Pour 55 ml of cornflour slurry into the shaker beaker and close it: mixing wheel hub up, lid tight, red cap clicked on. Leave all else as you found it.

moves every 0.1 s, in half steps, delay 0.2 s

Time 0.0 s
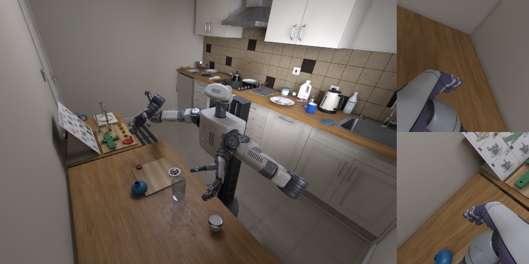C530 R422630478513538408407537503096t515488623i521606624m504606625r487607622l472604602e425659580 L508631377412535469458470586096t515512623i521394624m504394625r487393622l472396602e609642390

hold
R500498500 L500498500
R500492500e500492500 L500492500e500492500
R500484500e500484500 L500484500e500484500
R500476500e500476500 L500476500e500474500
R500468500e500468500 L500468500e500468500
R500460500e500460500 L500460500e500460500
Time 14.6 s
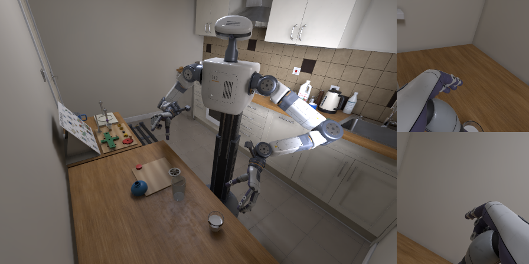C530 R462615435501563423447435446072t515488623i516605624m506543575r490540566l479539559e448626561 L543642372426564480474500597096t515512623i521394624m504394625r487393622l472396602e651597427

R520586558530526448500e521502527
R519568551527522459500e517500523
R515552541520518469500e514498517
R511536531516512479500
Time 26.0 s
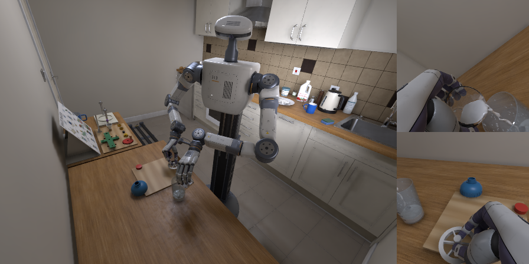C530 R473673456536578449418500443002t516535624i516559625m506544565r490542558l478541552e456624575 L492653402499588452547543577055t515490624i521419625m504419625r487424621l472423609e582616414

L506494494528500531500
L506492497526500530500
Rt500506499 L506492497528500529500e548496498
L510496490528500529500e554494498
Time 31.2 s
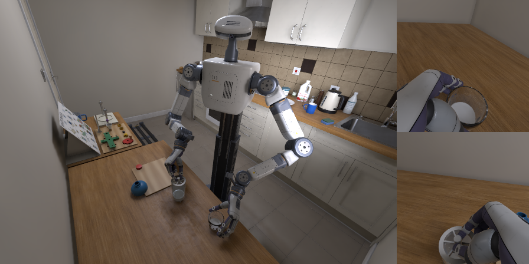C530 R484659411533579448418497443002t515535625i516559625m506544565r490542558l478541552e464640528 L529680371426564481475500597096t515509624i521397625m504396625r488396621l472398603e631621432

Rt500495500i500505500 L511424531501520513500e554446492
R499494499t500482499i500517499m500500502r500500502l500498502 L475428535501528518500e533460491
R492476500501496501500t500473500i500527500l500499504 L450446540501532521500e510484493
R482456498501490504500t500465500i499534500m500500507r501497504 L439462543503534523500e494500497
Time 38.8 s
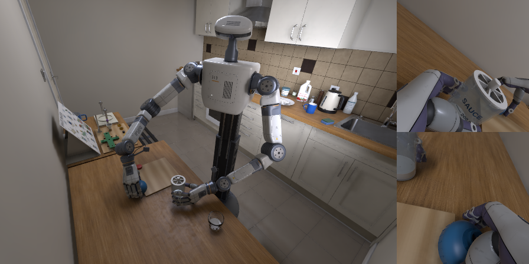C530 R433685417516598511526507404084t515498624i521603625m504592625r488591622l472604602e432613511 L486677409412525541542500591060t518488628i526412629m502413632r488396621l472398603e607638445

R496462496500496500500t502548488i499474501m501476497r500499500
R499442493499488501500t502548488m501475497r500498500l501497501
R509436494497474500500l500497501e482472493
R518440496496464501500r500493500l500497502
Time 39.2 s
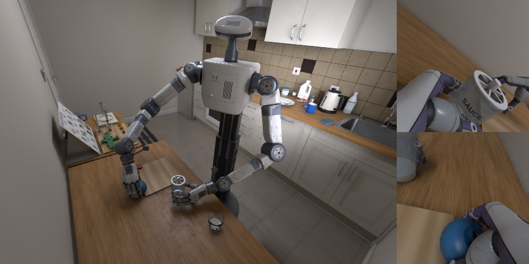C530 R433682417516598511528507404074t516507625i521595627m503596625r487593622l472602604e431611511 L486677409412524541542500591060t518488628i526412629m502413632r488396621l472398603e607638445

R521446499496460501500l500496502
R521450499494458500500
R523450497494458500500
R523452497494458500500t500549487r501495500l500498501
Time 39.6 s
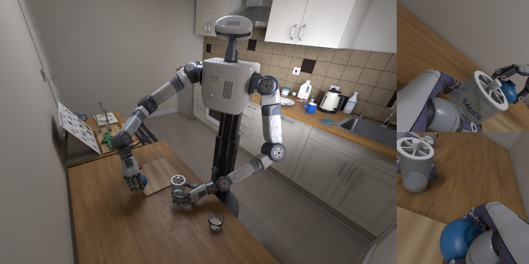C530 R435670416513598512547505412074t517506625i521594627m503595625r487591622l472597606e428607509 L486677409412524541542500591060t518488628i526412629m502413632r488396621l472398603e607638445

R525454498497458500500l500497501
R525458498497458500500
R528460498494458500500
R528466498494460500500m502476497l500501500
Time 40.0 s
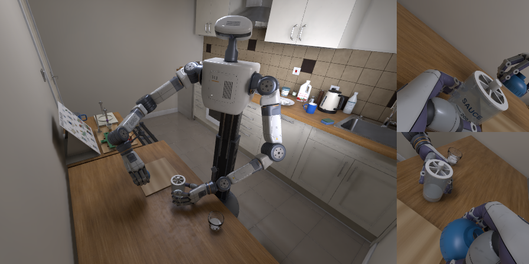C530 R440661416509599511570502429074t516506625i521594627m503595625r487591622l472593608e428604505 L486677409412525541542500591060t518488628i526412629m502413632r488396621l472398603e607638445

R533466496494460500500
R535472496496458501500
R538476496496458501500
R541482496496460501500l500498501
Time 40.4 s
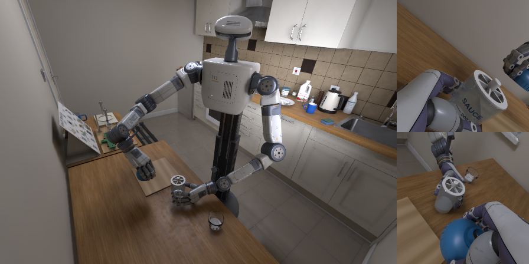C530 R445654415506599510586500448074t516506625i521594627m503595625r487591622l472592608e429601499 L486677409412525541542500591060t518488628i526412629m502413632r488396621l472398603e607638445

R544484496494460500500
R547490496494458500500e516488468
R550494496496458499500t500549487i499478501r501494500l500501500
R551496495496460501500
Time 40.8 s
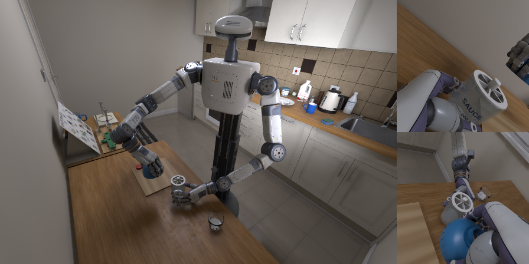C530 R453649414502600507598499478074t516506625i521594627m504595625r487591622l472591609e432600493 L486677409412524541542500591060t518488628i526412629m502413632r488396621l472398603e607638445

R554498495496460501500
R552498496496458501500
R551496495494458500500
R551494495494460500500
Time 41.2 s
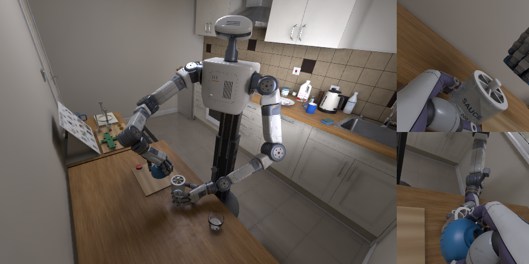C530 R463648413500600504600500506074t515506625i521594627m504595625r488591621l472591609e436598486 L486677409412524541542500591060t518488628i526412629m502413632r488396621l472398603e607638445

R552492496494460500500
R552490496494458500500
R551486495496458501500
R544492496496462501500e524484468
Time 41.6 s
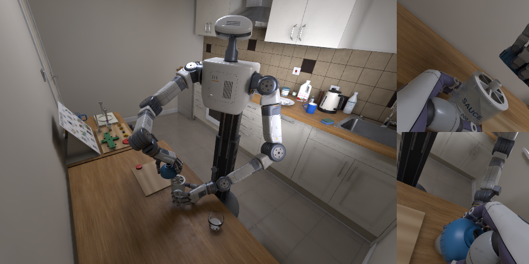C530 R472648412499600501595500531074t515506625i521594627m504595625r488591621l472591609e441597479 L486677409412525541542500591060t518488628i526412629m502413632r488396621l472398603e607638445

R537500498497470500500e516480473
R524506499497480500500e509482483
hold
hold
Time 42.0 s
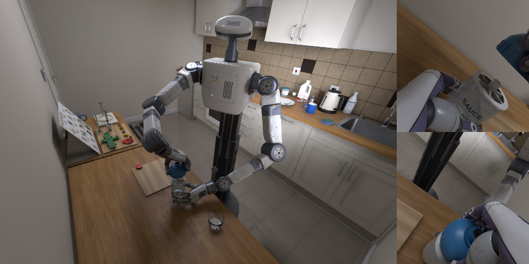C530 R482646411499600497582503557074t515506625i521594627m504595625r488591621l472591609e446595473 L486677409412524541542500591060t518488628i526412629m502413632r488396621l472398603e607638445

hold
Rt502549487l500502499
R500504500
R497518500501500501500
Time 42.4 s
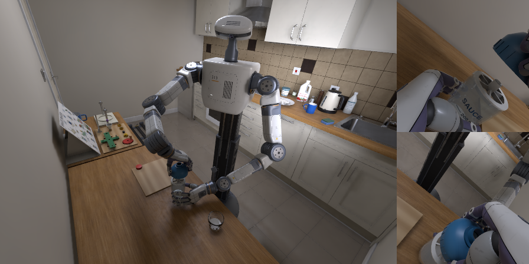C530 R484646411499600496580503561074t515506625i521594627m504595625r488591621l472591609e447593472 L486677409412525541542500591060t518488628i526412629m502413632r488396621l472398603e607638445

R494534500503500503500
R493544498
R496546499
R499540499
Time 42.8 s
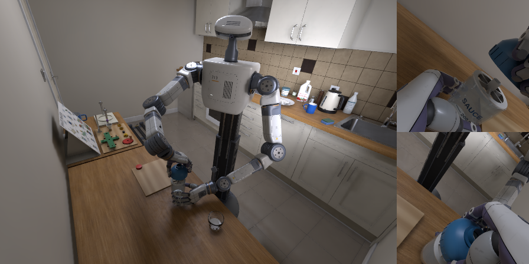C530 R483649411499600497580503561074t515506625i521594627m504595625r488591621l473589609e448594472 L486677409412525541542500591060t518488628i526412629m502413632r488396621l472398603e607638445

R500530500
R500522500499500501500
R500518500499508501500
R501512501499546499500t503549488r500494500
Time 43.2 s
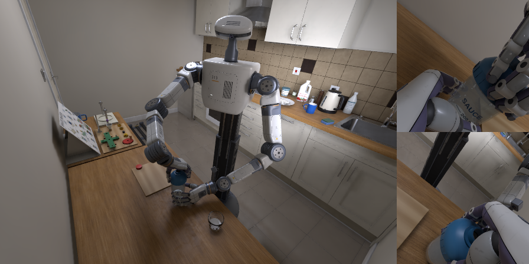C530 R483658411498600498580503560074t515506625i521594627m504595625r488591621l473589609e451597471 L486677409412525541542500591060t518488628i526412629m502413632r488396621l472398603e607638445

R503506503499588496500e443532567
R503506506500612494500
R504506507500620494500
R506504506500618494500
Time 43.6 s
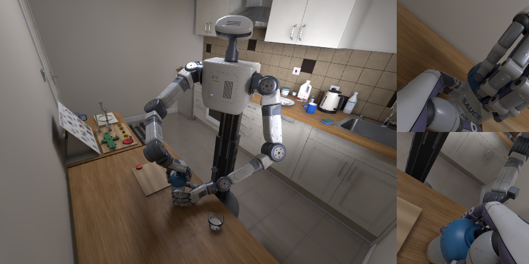C530 R483660411498600497593503536074t515506625i521594627m504595625r488591621l473589609e446601477 L486677409412524541543500591060t518487628i526412629m502412632r488396621l472398603e607638445

R507504504499618493500
R507504502497612494500
R506504500499606496500e489534566
R507504499499604496500
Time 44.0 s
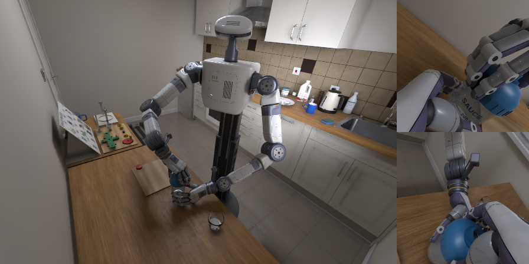C530 R484660412499600499595500468074t515506625i521594627m504595625r487591621l473590609e435608496 L486677409412525541543500590060t518487628i526412629m502412632r488396621l472398603e607638445

R506504497500602494500
R506504497500606494500
R506504494499612496500
R504504493499620496500
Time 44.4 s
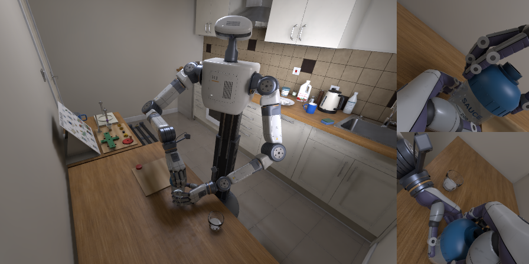C530 R486660411501600498542497409074t515506625i521594627m504595625r487591621l473590609e436615507 L486677409412525541543500590060t518487628i526412629m502412632r488396621l472398603e607638444

R502504493499622496500
R502502493499624496500
R499502493499624496500
R499502493500622494500e620520439
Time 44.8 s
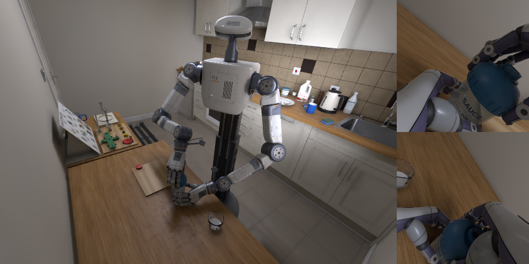C530 R486660410502600496467497406074t515506625i521594627m504595625r487591621l473590609e452629506 L486677409412525541543500590060t518487628i526412629m502412632r488396621l472398603e607638444

R497502494500622494500e604498426
R499502496501608496500e568478423
R499502499501568499500
hold
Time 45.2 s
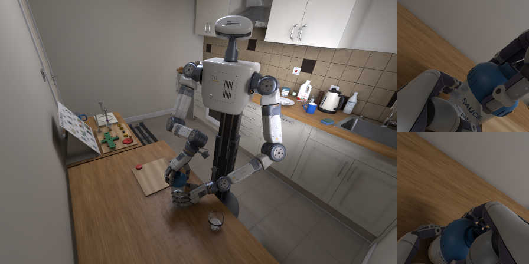C530 R486660408502600493408499460074t515506625i522594627m504595625r487591621l473590609e474633495 L486677409412525541543500590060t518487628i526412629m501412632r488396621l472398603e607638444

hold
Rt503544491i498481501m501480498r500494501
Rt501521499i499492501m500490500r500497500l500501500
R501502499t500499500i500501500m500501500r500501500
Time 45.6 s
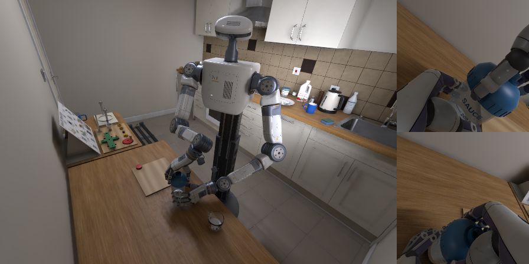C530 R485660408500600493401499489074t515506625i522594627m504595625r487591621l473590609e478631489 L486677409412524541543500590060t518488628i526412629m502413632r488396621l472398603e607638444

Rt500498500i500502500m500503500r500503500l500502499 L499500499
Rt500496499i500504499m500505500r500505500l500504498
Rt500484498i500505499m500510500r500513500l500510496
Rt500480497i500507498m500509500r500510500l499510495
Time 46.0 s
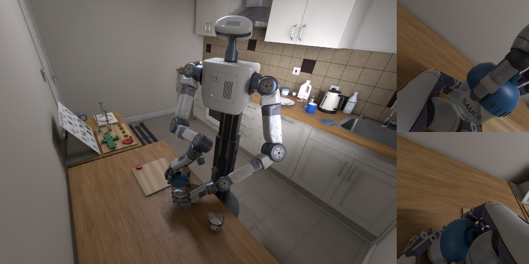C530 R486660408500600494401499489079t515503625i522596627m504597625r487593621l473591608e478631489 L486677409412525541543500590060t518488628i526412629m502413632r488396621l472398603e607638445

Rt500487498i499508497m500506500r500508500
Rt500497500m500501500l499504498
Rt500503501i500502499m500498500
hold
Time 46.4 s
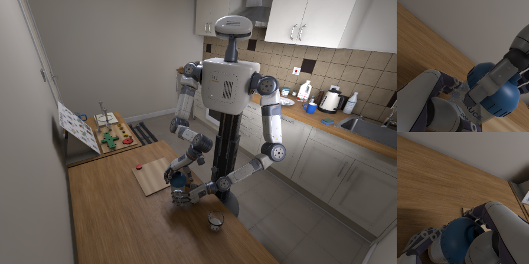C530 R486660408501600494401500489096t515485622i522604625m504607625r487604622l472601604e478631489 L486677409412525541542500591060t518488628i526412629m502413632r488396621l472398603e607638444

R500500500500468503500i500503499
R503500503500424503500t500501500i500505498e426502541
R501500507501392504500
R501500510501382504500i500502499
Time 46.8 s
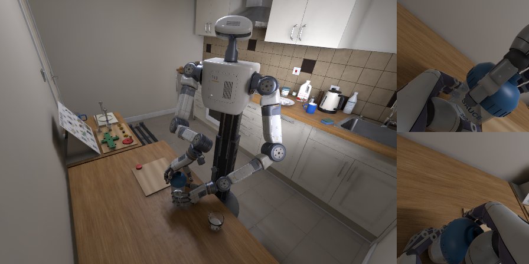C530 R486660408500600494402499483096t515488623i521603625m504605625r487605622l472603603e477631490 L486677409412524541542500591060t518488628i526412629m502412632r488396621l472398603e607638445

R501500510499380504500e385472562
R503500509500380503500e385456554
R501500507500380503500i500503499e389440541
R498500507500380503500i500504499
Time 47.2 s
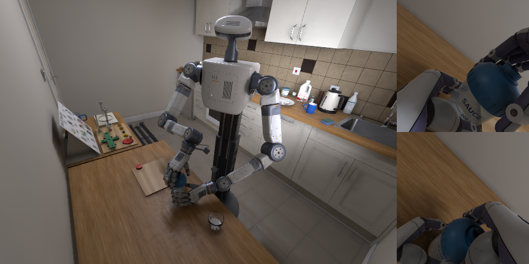C530 R486661410501600495441497419096t516489623i521603625m504605625r487605622l472603603e456629501 L485677409412525541542500591060t518488628i526412629m502412632r488396621l472398603e607638445

R496500507500384503500
R493498504500392503500
R494496503500398503500i500499500
R493496501500406503500
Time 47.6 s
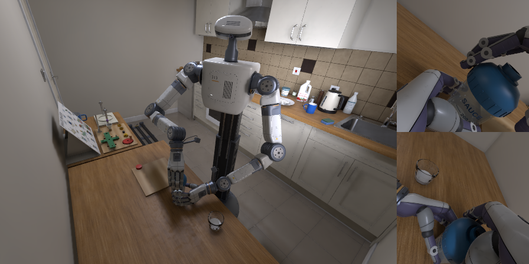C530 R486661411501600498518497402096t515489623i521606624m504605625r487605622l472603603e437616507 L485677409412524541542500591060t517488628i526412629m502412632r488396621l472398603e607638445

R493498498500408500500
R493498498501404501500
R494498497500398503500
R494498497500390503500
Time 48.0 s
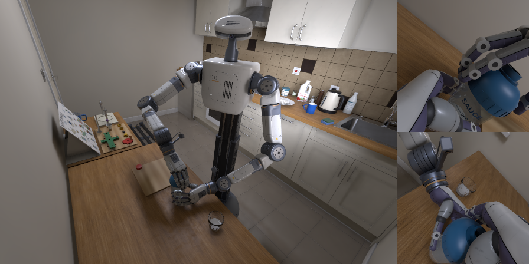C530 R485661412500600498575499434096t515489623i521604624m504605625r487605622l472603603e431605500 L486677409412525541542500591060t517488628i526412629m502412632r488396621l472398603e607638445

R496498496500384503500
R496498496501382504500e565462398
R496500493501380507500
R496498493500404506500e565458420
